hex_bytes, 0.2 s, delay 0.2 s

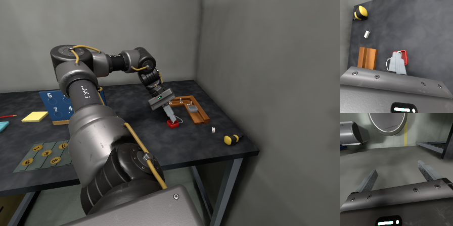R 302 133 60, 0 100 0, -35 0 94, 110. L 14 381 571, 50 79 -36, -86 49 -11, 0. Camera 419, 0 53 85, 100 0 0

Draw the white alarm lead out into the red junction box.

800800800800800800000800801800800800800FFF
